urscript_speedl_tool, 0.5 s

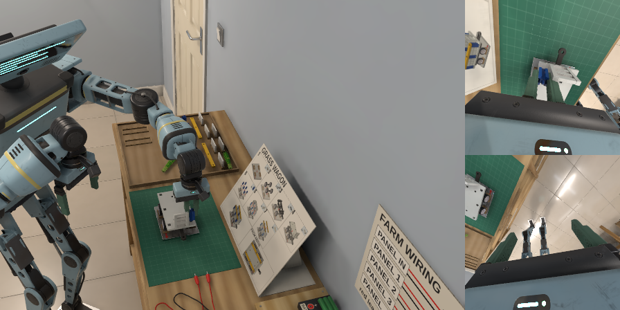R -372 891 998, 0 100 0, -42 0 -91, 110. L -85 1116 1193, 0 100 -2, -95 0 -31, 17. Base. Camera 1220, 3 59 81, 100 -5 0

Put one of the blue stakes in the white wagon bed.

speedl(in_tool([0.000, 0.000, 0.000, 0.00, 0.00, 0.00]), a=5) # right
rq_move(0) # right
speedl(in_tool([-0.001, 0.001, -0.009, 0.00, 0.00, 0.00]), a=5) # left
rq_move(255) # left
set_base([0.000, 0.000, 0.000])
